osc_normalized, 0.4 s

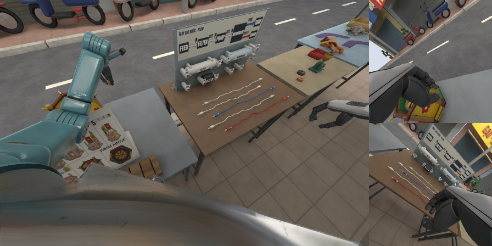R 520 -430 238, 3 -1 -100, 81 59 2, 21, tips 15 29 124, 24 65 125, 6 65 125. L 508 517 251, 2 0 -100, -27 -96 -1, 9, tips 15 -33 124, 24 -57 125, 6 -58 125. Base. Head 15 56. Camera 108 19 647, 54 15 -83, 26 -97 0

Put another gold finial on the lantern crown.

[0.000, 0.000, 0.000, 0.000, 0.000, 0.000, 0.54, 0.000, 0.000, 0.000, 0.000, 0.000, 0.000, 0.000, 0.000, 0.000, -0.092, 0.572, 0.003, 0.003, -0.004, 0.119, 1.00, 0.000, 0.000, 0.000, 0.000, 0.000, 0.000, 0.000, 0.000, 0.000, 0.000, 0.000, 0.000, 0.000, 0.000]
